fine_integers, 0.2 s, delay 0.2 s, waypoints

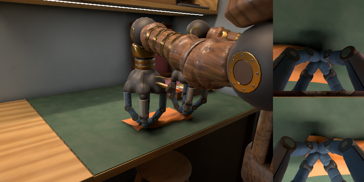R 363 -53 32, 1 7 -100, 57 82 6, 6, tips 0 -14 175, 11 -1 174, 0 11 175, -12 0 174. L 343 128 30, 4 -8 -100, -82 57 -8, 7, tips 0 14 176, 11 1 175, -1 -13 176, -11 -1 175. Base. Camera -223 471 324, 85 -46 -28, -47 -88 3
36298,-5310,3224,-9329,-29855,-1121,579,0,-1407,17546,1068,-81,17386,4,1132,17477,-1168,24,17438,34342,12826,2959,14455,-27827,1380,698,0,1387,17645,1083,147,17524,-100,-1271,17565,-1130,-75,17502,0,0,0

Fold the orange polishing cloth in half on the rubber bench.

36272,-5305,3240,-9355,-29925,-1224,0,0,-1223,17431,674,20,17168,1,658,17132,-710,-44,17204,33888,12797,2909,14435,-27791,1375,0,0,937,17406,575,-18,17208,0,-604,17220,-532,28,17175,-84,60,1
